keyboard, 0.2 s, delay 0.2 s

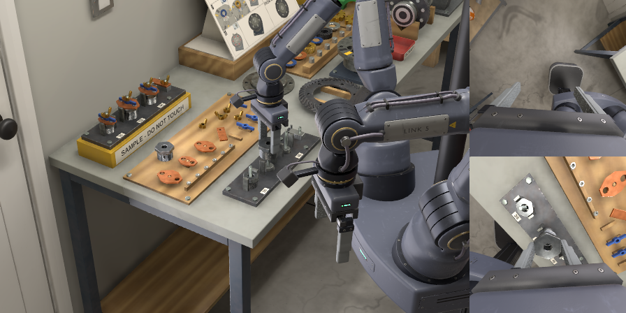R 70 1117 1641, 0 100 0, -46 0 89, 52. L 156 901 1040, 0 100 0, -21 0 98, 110. Base. Camera 1210, -1 58 82, 100 1 0

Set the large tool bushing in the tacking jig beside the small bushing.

R> f4 x10
